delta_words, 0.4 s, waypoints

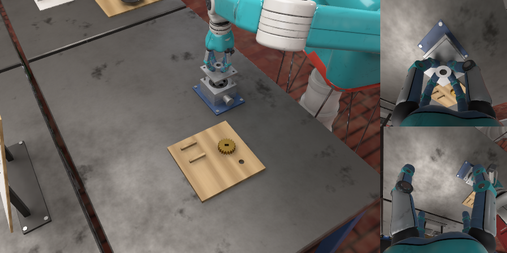R -59 466 952, 0 100 0, 21 0 -98, 126, tips 0 -73 123, 72 0 123, 0 72 123, -72 0 123. L 61 674 815, -1 100 -1, 84 1 55, 24, tips 0 18 123, 19 0 123, 0 -19 124, -19 0 123. Camera 800, -3 76 65, 100 4 0

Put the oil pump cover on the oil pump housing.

R right 0 tipaway 0 L down 9 tipaway 0 close 15t500487494i479500489m500521489r521500489
